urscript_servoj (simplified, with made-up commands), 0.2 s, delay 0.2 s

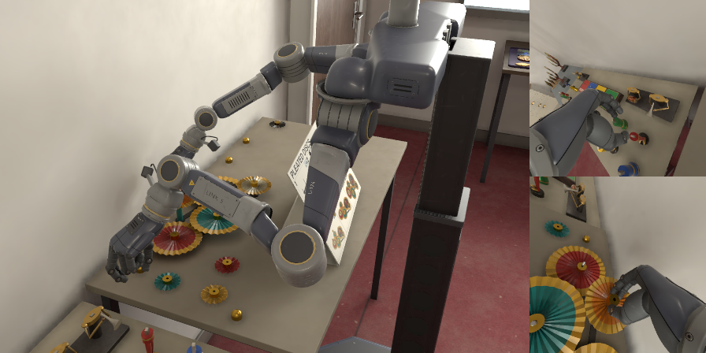R joints 5 76 -112 45 113 -30 -27, 615 44 902, 1 0 -100, 56 83 0, 16, tips 15 28 124, 24 60 126, 6 59 125, -10 43 56, -22 42 51. L joints 85 58 -84 101 25 -86 67, 443 481 1003, 0 0 -100, -54 -84 -1, 34, tips 15 -22 125, 24 -71 125, 7 -71 125, -10 -40 66, -21 -39 60. Torso joints 684. Base. Camera -151 1166 1735, 34 -79 -50, -92 -40 0
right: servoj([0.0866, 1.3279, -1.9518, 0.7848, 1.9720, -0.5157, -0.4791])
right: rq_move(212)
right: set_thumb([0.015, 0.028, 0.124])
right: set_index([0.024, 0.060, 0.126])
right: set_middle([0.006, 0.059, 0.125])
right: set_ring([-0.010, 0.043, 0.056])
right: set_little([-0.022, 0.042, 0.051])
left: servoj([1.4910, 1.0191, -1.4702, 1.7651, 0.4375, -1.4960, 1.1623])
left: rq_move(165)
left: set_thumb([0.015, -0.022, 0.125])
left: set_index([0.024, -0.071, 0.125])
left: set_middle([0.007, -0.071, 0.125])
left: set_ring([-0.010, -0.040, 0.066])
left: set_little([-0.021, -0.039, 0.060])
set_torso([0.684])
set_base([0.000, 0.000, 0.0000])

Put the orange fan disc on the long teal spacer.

right: servoj([0.0785, 1.3006, -1.9388, 0.7579, 1.9698, -0.5114, -0.5034])
right: rq_move(251)
right: set_thumb([0.018, 0.045, 0.120])
right: set_index([0.022, 0.049, 0.122])
right: set_middle([0.006, 0.054, 0.123])
right: set_little([-0.021, 0.042, 0.051])
left: set_little([-0.021, -0.040, 0.060])
set_base([0.000, 0.000, 0.0003])
